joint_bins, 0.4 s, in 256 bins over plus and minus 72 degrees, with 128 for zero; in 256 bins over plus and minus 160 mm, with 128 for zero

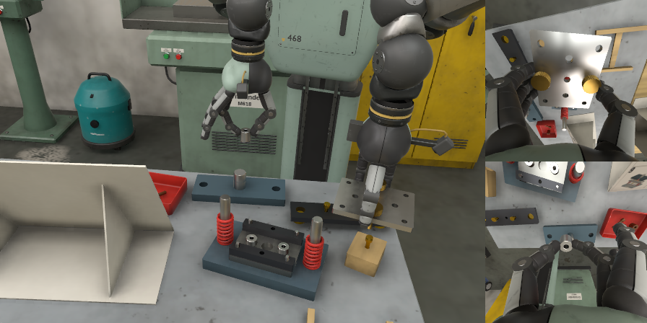R joints 128 18 -113 107 -70 32 -111, 482 -61 223, 0 -1 -100, 31 -95 1, 16, tips 0 -18 144, 23 78 145, 0 15 145, -23 81 144. L joints 123 27 -124 90 -72 30 -32, 584 194 194, 0 -1 -100, 100 0 0, 89, tips 0 54 145, 23 -52 147, 0 -52 146, -23 -52 147. Torso joints 697. Base. Camera 1183 178 610, -80 -28 -53, -34 94 2

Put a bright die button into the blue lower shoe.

125 122 127 120 128 128 191 2 128 128 128 128 127 128 128 128 128 128 127 128 128 128 128 128 128 128 128 150 128 128 128 128 128 128 128 128 128 128 128 128 127 128 128 128
